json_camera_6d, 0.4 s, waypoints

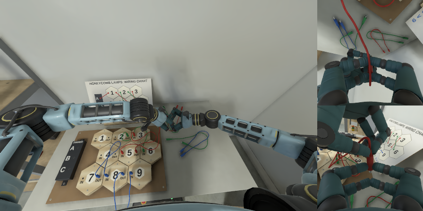R 49 80 582, -92 7 38, 12 -89 45, 6, tips 19 -11 108, 19 11 108, -19 6 107, -19 -5 107. L 40 76 553, 49 28 83, -57 -62 54, 0, tips 19 5 108, 19 -6 108, -19 -8 109, -19 9 109. Base. Head -5 48. Camera 670, 0 -67 -74
{"right": {"position": [0.049, 0.080, 0.582], "rotation": [-0.371, -0.457, -0.808, 0.122, -0.887, 0.445], "gripper": 0.006, "thumb": [0.019, -0.011, 0.108], "index": [0.019, 0.011, 0.108], "middle": [-0.019, 0.006, 0.107], "ring": [-0.019, -0.005, 0.107]}, "left": {"position": [0.040, 0.076, 0.553], "rotation": [-0.660, 0.738, 0.142, -0.572, -0.616, 0.542], "gripper": 0.000, "thumb": [0.019, 0.005, 0.108], "index": [0.019, -0.006, 0.108], "middle": [-0.019, -0.008, 0.109], "ring": [-0.019, 0.009, 0.109]}, "base": [0.000, 0.000, 0.000], "head": [-0.087, 0.837]}

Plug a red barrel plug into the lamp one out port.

{"right": {"position": [0.049, 0.081, 0.582], "rotation": [-0.376, -0.451, -0.809, 0.053, -0.882, 0.468], "gripper": 0.026, "thumb": [0.019, -0.021, 0.109], "index": [0.019, 0.023, 0.108], "middle": [-0.019, 0.019, 0.108], "ring": [-0.019, -0.019, 0.108]}, "left": {"position": [0.040, 0.076, 0.553], "rotation": [-0.660, 0.738, 0.142, -0.572, -0.616, 0.542], "gripper": 0.000, "thumb": [0.019, 0.002, 0.106], "index": [0.019, 0.000, 0.103], "middle": [-0.019, 0.000, 0.103], "ring": [-0.019, 0.000, 0.103]}, "base": [0.000, 0.000, 0.000], "head": [-0.087, 0.837]}
